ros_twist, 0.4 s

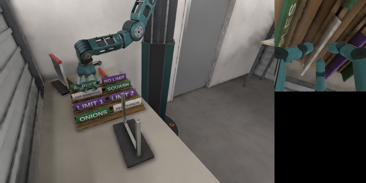R 349 -351 105, 4 -5 -100, 83 55 0, 31, tips 0 -24 153, 21 12 152, -21 12 152. Base. Camera 957 15 519, -82 -13 -56, -15 99 -1

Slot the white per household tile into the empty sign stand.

twist: {linear: {x: 0.003, y: 0.004, z: -0.047}, angular: {x: 0.10, y: 0.08, z: 0.00}}
gripper: {position: 0.031}
thumb: {thumb_x: 0.000, thumb_y: 0.000, thumb_z: 0.000}
index: {index_x: 0.000, index_y: 0.000, index_z: 0.000}
middle: {middle_x: 0.000, middle_y: 0.000, middle_z: 0.000}
cmd_vel: {linear: {x: 0.000, y: 0.000}, angular: {z: 0.000}}
